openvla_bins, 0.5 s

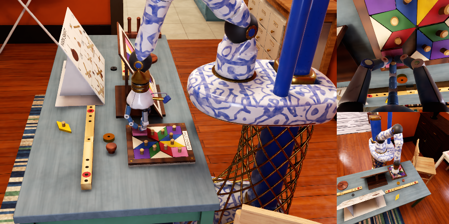R -99 48 1390, -4 84 55, -55 44 -71, 8, tips 0 -10 146, 10 6 146, -11 7 145. Base. Camera 834, 4 -84 -54

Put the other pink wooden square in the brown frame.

127 133 133 128 128 128 0 128 128 128 128 128 128 129 128 127 128 128 128
